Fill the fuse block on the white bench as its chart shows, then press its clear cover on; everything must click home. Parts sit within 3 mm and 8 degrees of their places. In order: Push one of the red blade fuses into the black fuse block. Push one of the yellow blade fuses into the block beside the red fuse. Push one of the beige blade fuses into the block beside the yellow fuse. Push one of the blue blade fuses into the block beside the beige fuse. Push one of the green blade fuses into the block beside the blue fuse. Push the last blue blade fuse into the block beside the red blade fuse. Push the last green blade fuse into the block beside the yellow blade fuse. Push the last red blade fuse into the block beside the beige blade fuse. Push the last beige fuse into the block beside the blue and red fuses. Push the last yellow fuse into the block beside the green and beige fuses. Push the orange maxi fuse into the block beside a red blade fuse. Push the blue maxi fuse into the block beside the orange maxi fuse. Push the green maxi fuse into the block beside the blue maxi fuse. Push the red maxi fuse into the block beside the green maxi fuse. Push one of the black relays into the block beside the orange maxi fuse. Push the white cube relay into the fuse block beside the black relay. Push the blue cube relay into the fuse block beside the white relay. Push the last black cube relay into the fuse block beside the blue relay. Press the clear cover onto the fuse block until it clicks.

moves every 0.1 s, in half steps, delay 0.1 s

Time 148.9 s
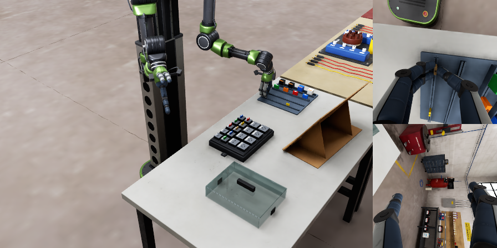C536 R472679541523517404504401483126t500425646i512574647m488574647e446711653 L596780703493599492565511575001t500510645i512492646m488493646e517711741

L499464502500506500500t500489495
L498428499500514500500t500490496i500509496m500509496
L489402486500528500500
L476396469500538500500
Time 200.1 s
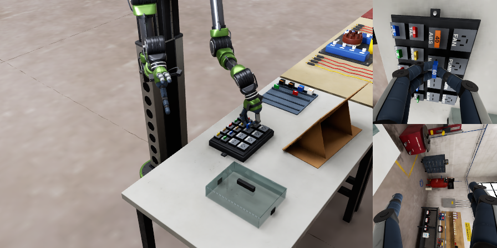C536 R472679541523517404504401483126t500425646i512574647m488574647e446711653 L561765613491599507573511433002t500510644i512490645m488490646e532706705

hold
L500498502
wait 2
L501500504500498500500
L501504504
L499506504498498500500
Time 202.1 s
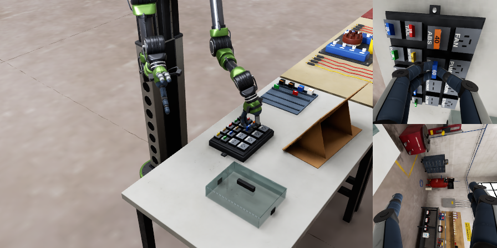C536 R472679541523517404504401483126t500425646i512574647m488574647e446711653 L561770613491599506574510433002t500509644i512490645m488490646e533706705

Lt500477487i500518492m500519491
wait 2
L499512506t500489495i500510497m500510496
L499504504500500500500t500501500i500501500m500501500
L501502504t500502500i500499500m500499500
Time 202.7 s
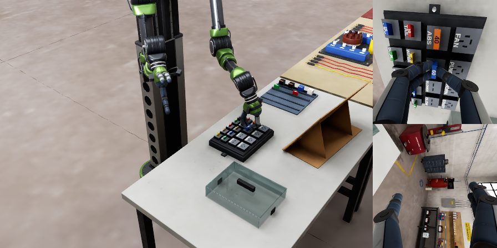C536 R472679541523517404504401483126t500425646i512574647m488574647e446711653 L561770613491599506574511433004t500510643i512488646m488489646e533706705

L500498502t500503500i500498500m500498500
L500494502t500503500i500497499m500497499
L501486504498498500500t500504501i500497500m500497500
L505462513498494500500
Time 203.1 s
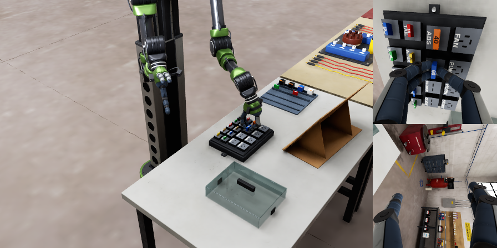C536 R472679541523517404504401483126t500425646i512574647m488574647e446711653 L561769613491599506574510434011t500514644i512485645m488486646e532706705

L513440530500486500500t500503500m500497500
L528440561500474500500t500503501i500498501
L543456591500462500500t500503501i500498501m500498501
L555478615500456500500t500503501m500498501
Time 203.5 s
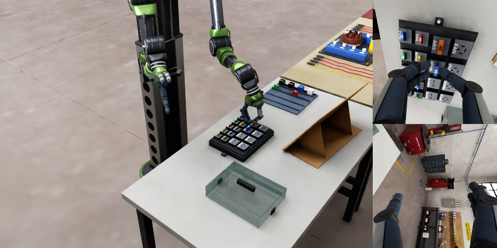C536 R472679541523517404504401483126t500425646i512574647m488574647e446711653 L565760621491599504582510444017t500517645i512483646m488483646e532708712

L558490620502454500500
L559498622502452500500i500499500
L559500622502452500500
L561500621501452498500i500499500
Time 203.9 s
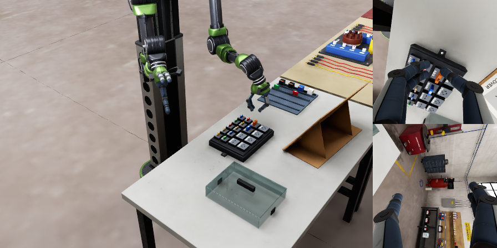C536 R472679541523517404504401483126t500425646i512574647m488574647e446711653 L575759641490599501594510469020t500519645i512482647m488482647e530711725

L561500621501452498500
L559500622502452500500
L559500622502452500500
L559500622502454500500
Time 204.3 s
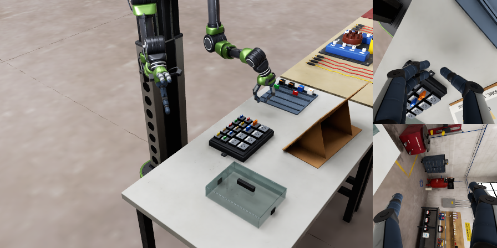C536 R472679541523517404504401483126t500425646i512574647m488574647e446711653 L586759662490599499599510497020t500519645i512482647m488482647e526711735

L558500620501454498500
L559500622502454500500
L559500622502452500500
L558498620502452500500
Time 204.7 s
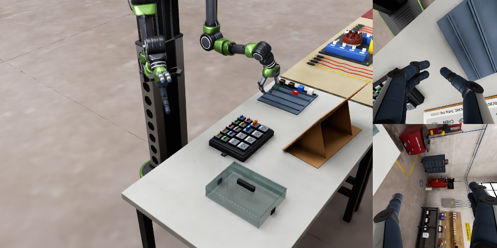C536 R472679541523517404504401483126t500425646i512574647m488574647e446711653 L596759683490599496596510525020t500519645i512482647m488482647e522711740

L558500620503452497500
L558500620503452497500
L559502622504452499500
L559506622502452500500
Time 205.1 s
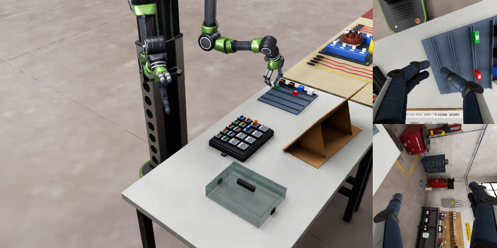C536 R472679541523517404504401483126t500425646i512574647m488574647e446711653 L605759701492600494587510548020t500519645i512482647m488482647e520711740

L558514618502454500500
L550532601502458500500
L539548581502462500500
L524550550
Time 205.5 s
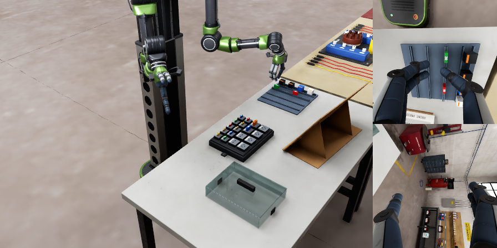C536 R472679541523517404504401483126t500425646i512574647m488574647e446711653 L615764721493599492569510572020t500519645i512482647m488482647e523711737

L512540524501488498500
L504524507
L500514502
L498506500502500500500
